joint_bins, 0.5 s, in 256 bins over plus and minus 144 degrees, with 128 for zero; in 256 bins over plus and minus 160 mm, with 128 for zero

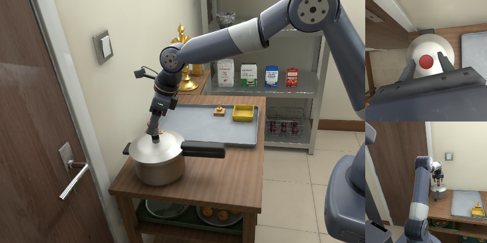R joints -13 42 63 8 51 162, 669 168 1031, 38 19 -91, 46 -89 0, 60. Torso joints 505. Base. Camera 167 746 1486, 48 -71 -52, -86 -51 -10

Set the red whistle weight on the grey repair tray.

128 128 128 128 128 128 1 128 128 128 128
